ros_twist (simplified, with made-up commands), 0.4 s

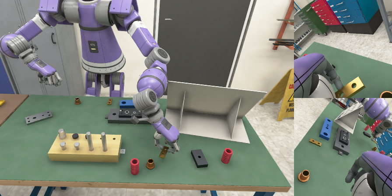R 340 -100 144, 0 0 -100, 9 100 0, 26, tips 16 18 107, 16 75 108, 6 43 75, -10 40 66. L 541 485 42, 1 0 -100, -29 -96 0, 7, tips 18 -30 107, 18 -62 108, 7 -44 63, -10 -42 56. Base. Camera 1079 490 632, -83 -13 -55, -18 98 3

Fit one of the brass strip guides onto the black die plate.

right_twist: {linear: {x: 0.000, y: 0.000, z: 0.000}, angular: {x: 0.00, y: 0.00, z: 0.00}}
right_gripper: {position: 0.026}
right_thumb: {thumb_x: 0.000, thumb_y: 0.000, thumb_z: 0.000}
right_index: {index_x: 0.000, index_y: 0.000, index_z: 0.000}
right_middle: {middle_x: 0.000, middle_y: 0.000, middle_z: 0.000}
right_ring: {ring_x: 0.000, ring_y: 0.000, ring_z: 0.000}
left_twist: {linear: {x: -0.038, y: -0.151, z: 0.146}, angular: {x: -0.01, y: 0.01, z: -0.67}}
left_gripper: {position: 0.000}
left_thumb: {thumb_x: 0.000, thumb_y: 0.000, thumb_z: 0.000}
left_index: {index_x: 0.000, index_y: 0.000, index_z: 0.000}
left_middle: {middle_x: 0.000, middle_y: 0.000, middle_z: 0.000}
left_ring: {ring_x: 0.000, ring_y: 0.000, ring_z: 0.000}
cmd_vel: {linear: {x: 0.000, y: 0.000}, angular: {z: 0.000}}
